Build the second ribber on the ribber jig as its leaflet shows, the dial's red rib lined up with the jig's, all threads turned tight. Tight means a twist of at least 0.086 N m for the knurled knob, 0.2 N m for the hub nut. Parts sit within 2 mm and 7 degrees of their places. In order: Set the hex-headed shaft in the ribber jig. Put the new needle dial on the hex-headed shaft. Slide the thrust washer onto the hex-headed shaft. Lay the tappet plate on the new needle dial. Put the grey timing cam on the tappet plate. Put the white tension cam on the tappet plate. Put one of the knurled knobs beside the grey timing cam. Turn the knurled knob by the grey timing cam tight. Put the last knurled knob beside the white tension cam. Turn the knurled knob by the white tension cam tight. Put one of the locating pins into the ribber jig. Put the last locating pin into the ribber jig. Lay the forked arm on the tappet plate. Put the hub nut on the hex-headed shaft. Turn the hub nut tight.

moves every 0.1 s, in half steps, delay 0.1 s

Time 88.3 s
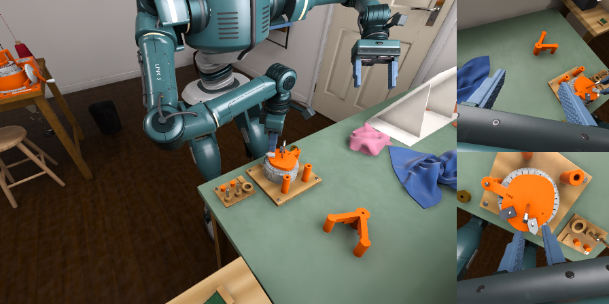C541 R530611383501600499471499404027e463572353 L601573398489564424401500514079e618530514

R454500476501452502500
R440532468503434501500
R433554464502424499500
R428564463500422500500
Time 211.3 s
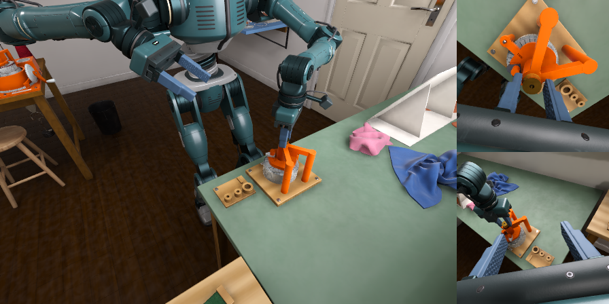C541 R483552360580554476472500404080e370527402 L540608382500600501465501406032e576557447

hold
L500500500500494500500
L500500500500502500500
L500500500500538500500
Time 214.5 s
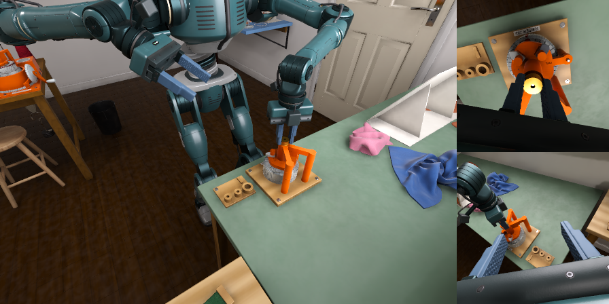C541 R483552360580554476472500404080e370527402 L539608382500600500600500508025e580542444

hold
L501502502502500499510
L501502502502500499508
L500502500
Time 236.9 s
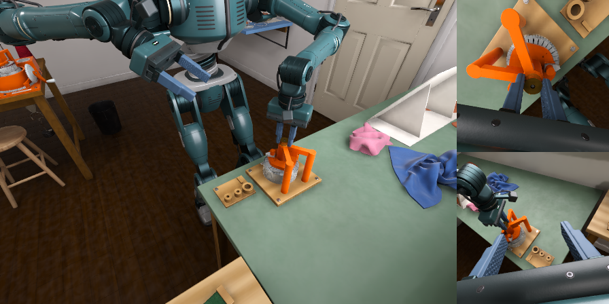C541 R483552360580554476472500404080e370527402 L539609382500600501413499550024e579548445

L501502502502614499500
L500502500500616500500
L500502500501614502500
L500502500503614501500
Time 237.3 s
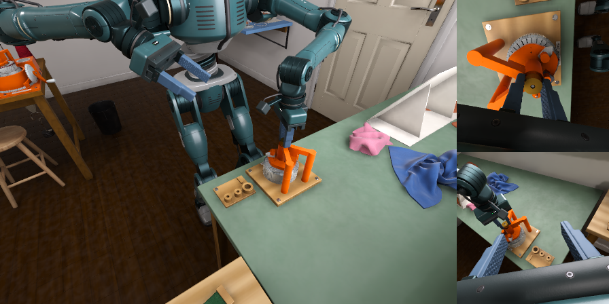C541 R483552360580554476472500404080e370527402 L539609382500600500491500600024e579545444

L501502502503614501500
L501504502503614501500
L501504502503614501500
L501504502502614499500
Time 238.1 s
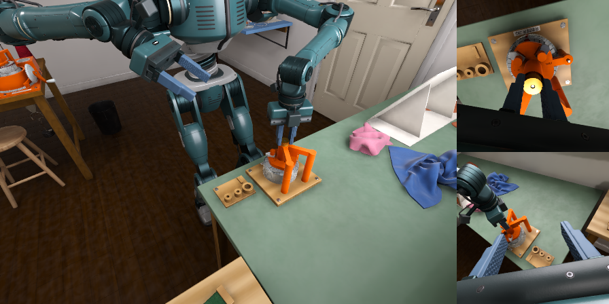C541 R483552360580554476472500404080e370527402 L539609382500600500599500512024e580541444

L503504501502500499500
hold
L500500500500500500500
hold
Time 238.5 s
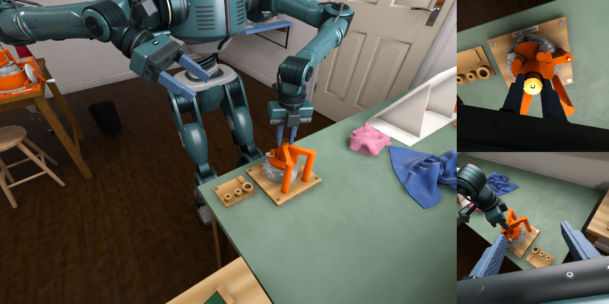C541 R483552360580554476472500404080e370527402 L539609382499600500600501506024e580541444

hold
hold
L500500500500500500510
L500500500500500500508
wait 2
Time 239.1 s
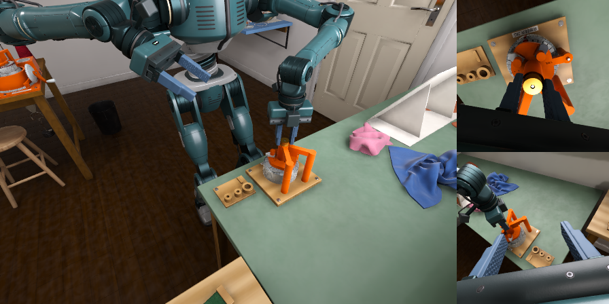C541 R483552360580554476472500404080e370527402 L539609382500600500600500505030e580541444

L500500500500498500500
L500502500502464499500
L500502500502420499500
L500502500499394498500
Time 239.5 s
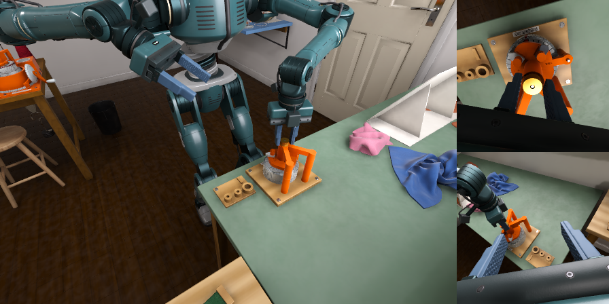C541 R483552360580554476472500404080e370527402 L539609382500600500600500509032e580541444

L500500500499388498500
L500500500500386500500
L500500500500386500500
L500500500499386498500
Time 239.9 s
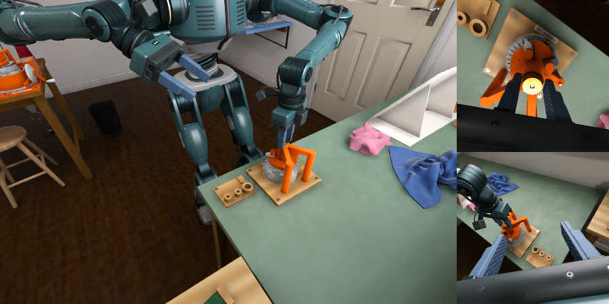C541 R483552360580554476472500404080e370527402 L539609382500600501555499584032e579543444

L500500500497384499500
L500500500497386499500
L500500500500386500500
L500500500500388500500
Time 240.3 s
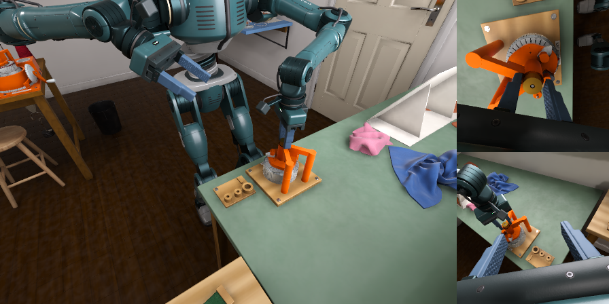C541 R483552360580554476472500404080e370527402 L540609382500600501473499596032e579545444

L499500498499386498500
L500500500499386498500
L500500500500386500500
L500500500500386500500
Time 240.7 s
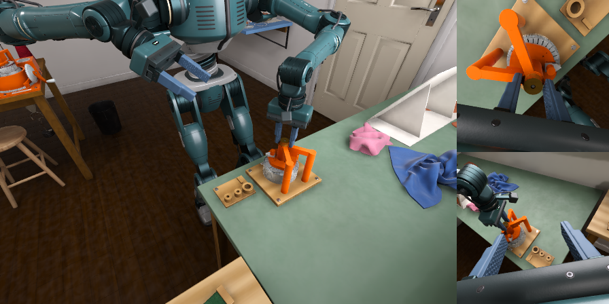C541 R483552360580554476472500404080e370527402 L539609382500600501409500543032e579547445

L500500500499386498500
L499500498499386498500
L500500500499386498500
L500500500497386499500
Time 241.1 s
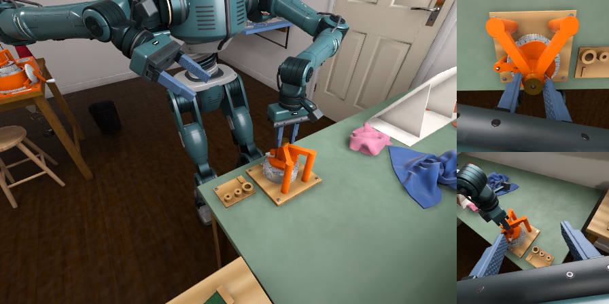C541 R483552360580554476472500404080e370527402 L540609382500600501409500460032e578550445

L500500500498386501500
L500500500500386500500
L500500500500388500483
L497500499500420500500
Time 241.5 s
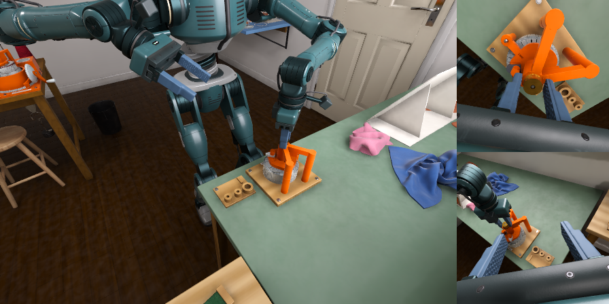C541 R483552360580554476472500404080e370527402 L540609382500600501471501404032e578553446

L500500500500464500500
hold
L500500500500502500500
L500500500500536500500
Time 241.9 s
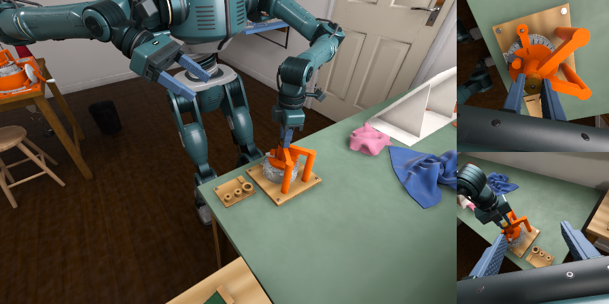C541 R483552360580554476472500404080e370527402 L539609382499600501507501400024e578554446

L500500500500580500500
L500500500500608500500
L500500500500614500490
L500500500500612500500
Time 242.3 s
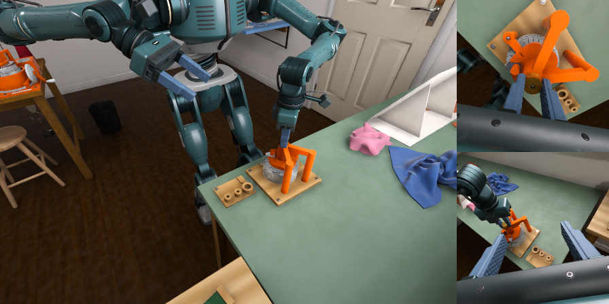C541 R483552360580554476472500404080e370527402 L539609382499600501467500405023e578552446

L500500500500612500500
L500500500502616499500
L500500500502614499500
L501500502501612502500
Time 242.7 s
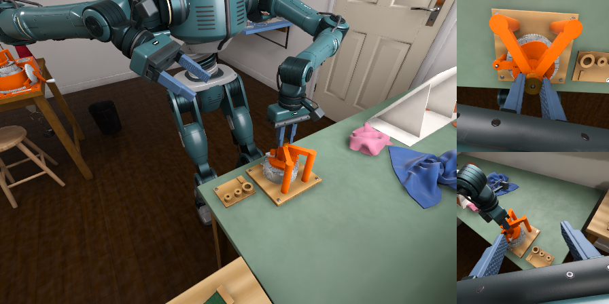C541 R483552360580554476472500404080e370527402 L539609382500600501404500473023e579549445

L501500502501614502500
L501500502502614499500
L501500502502616499500
L501500502502614499500
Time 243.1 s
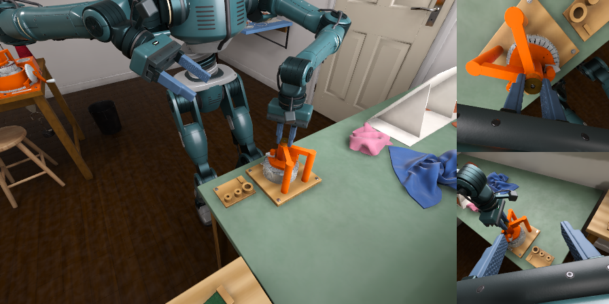C541 R483552360580554476472500404080e370527402 L539609382500600500416499554023e579546445

L501502502502614499500
L501502502502614499500
L503502501502616499500
L503502501502614499500
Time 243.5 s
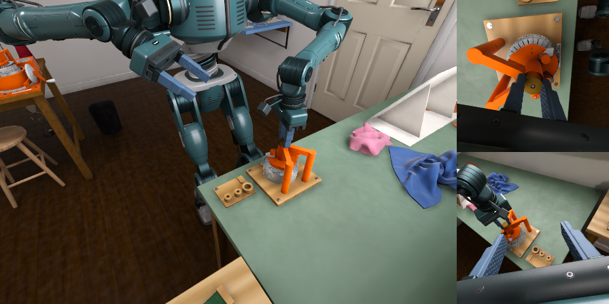C541 R483552360580554476472500404080e370527402 L539609382500600500486500599023e580544444

L501502502502614499500
L501502502502616499500
L501502502502614499500
L501502502502592499500
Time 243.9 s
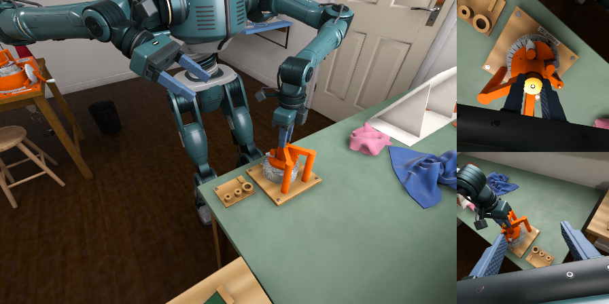C541 R483552360580554476472500404080e370527402 L539609382499600500566501575023e580542444

L500500500500496500500
hold
hold
hold
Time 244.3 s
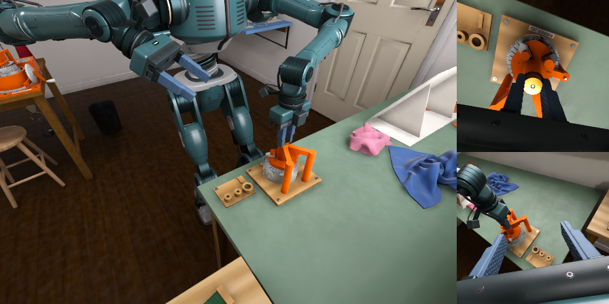C541 R483552360580554476472500404080e370527402 L539609382499600500579501561023e580542444

hold
L500500500500516500500
L500500500500532500500
L500500500500528500500
hold
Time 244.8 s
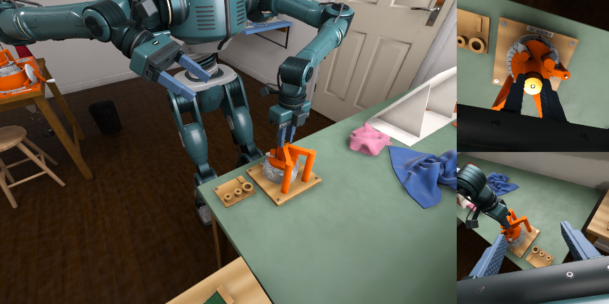C541 R483552360580554476472500404080e370527402 L539609382499600500585501553023e580541444

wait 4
L501500502
hold
hold
L500500500500502500510
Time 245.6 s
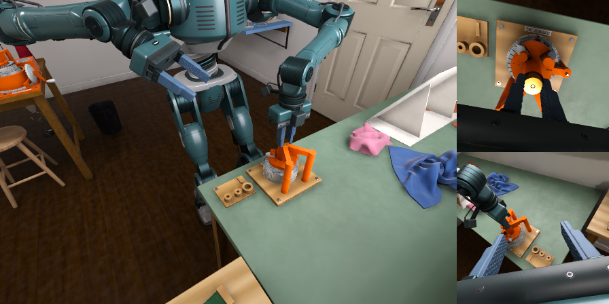C541 R483552360580554476472500404080e370527402 L539609382499600500587501549023e580541444

L500500500500502500509
hold
hold
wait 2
L502480503500496500500
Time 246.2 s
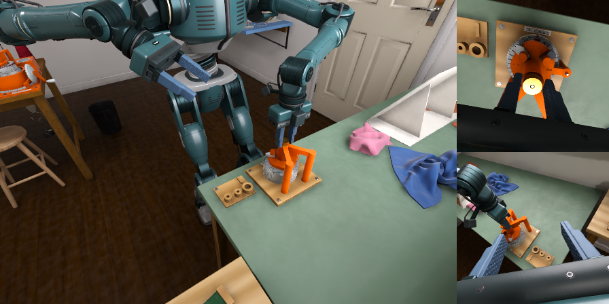C541 R483552360580554476472500404080e370527402 L539609382499600500588501548032e580541444

L506462510503486501506
L519460526508464507500
L530468540514444513507
L539472547516434516500
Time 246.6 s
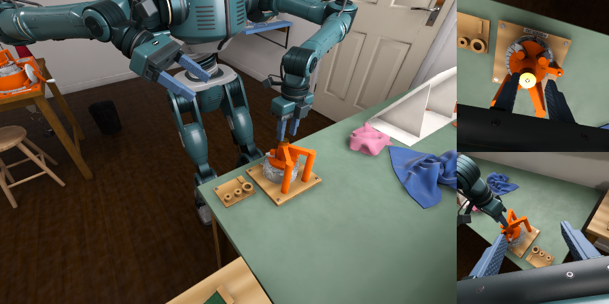C541 R483552360581554476472500404080e370527402 L541603385497600502581501559038e583539446

L538472550518430520505
L536472551515430522500
L537472548511430524505
L535472545508430526500
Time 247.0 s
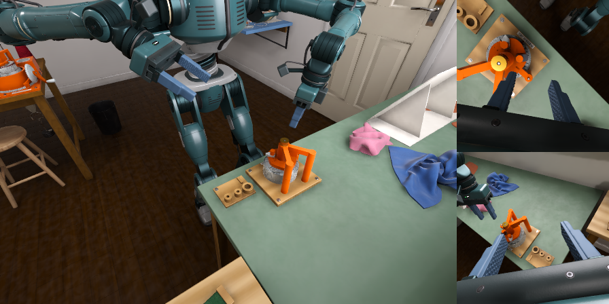C541 R483552360581554477472500404080e370527402 L549596395480598508541501591048e594539458

L536470542505430525505
L537470541501428525500
L539470540499430526505
L541468539494430526500
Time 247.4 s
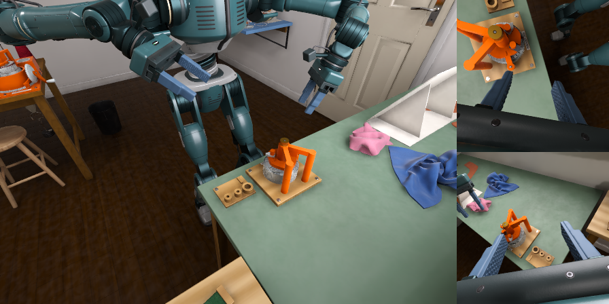C541 R483552360581554477472500404080e370527402 L558590405461592495488501599058e605540478

L540470537491430524505
L542470536488430523500
L546468536487430521505
L549468537483428519500
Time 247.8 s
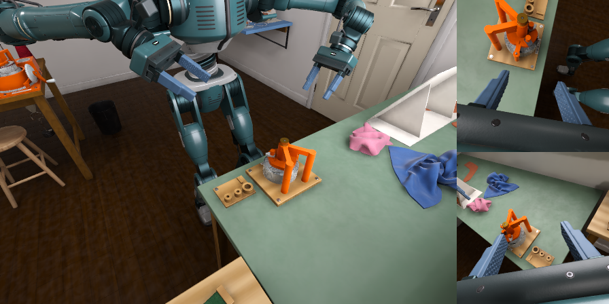C541 R483552360581554477472500404080e370527402 L567583413455583466439500580068e610539504

L549468537481430515505
L548470535479434512500
L546472531480440509500
L535478524483454507500
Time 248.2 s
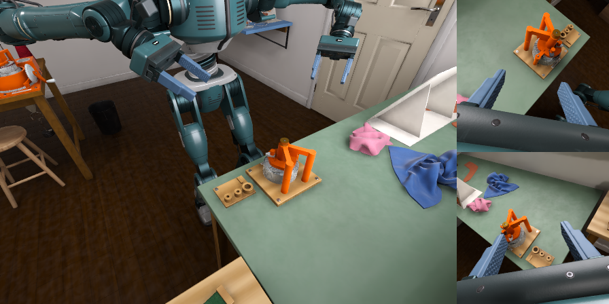C541 R483552360581554477472500404080e370527402 L578576421473571435408500539078e606533530

L523486517490470506500
L511494507495484503500
L504498502
hold
